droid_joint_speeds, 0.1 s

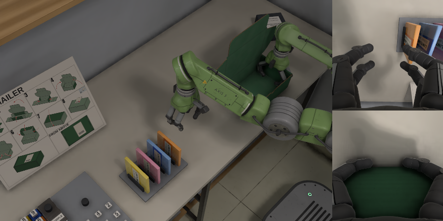R joints -9 6 31 59 40 -117 -133, 529 -124 0, 0 1 -100, -100 -3 0, 48, tips 19 -32 131, 18 32 131, -18 33 130, -18 -32 130. L joints 23 13 57 42 60 -147 -52, 542 395 179, 0 -1 -100, -2 100 -1, 52, tips 19 34 146, 18 -34 147, -18 -34 147, -18 34 147. Torso joints 751. Base. Camera 23 961 1237, 44 -41 -80, -68 -73 0

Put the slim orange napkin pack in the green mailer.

[0.00, 0.01, 0.00, -0.01, 0.00, 0.00, 0.00, 0.62, 0.000, 0.000, 0.000, 0.000, 0.000, 0.000, 0.000, 0.000, 0.000, 0.000, 0.000, 0.000, 0.24, 0.33, -0.42, 0.00, -0.17, 0.21, -0.41, 0.66, 0.000, -0.010, 0.000, 0.000, 0.000, 0.000, 0.000, 0.000, 0.000, 0.000, 0.000, 0.000, 0.000, 0.000, 0.000, 0.00]
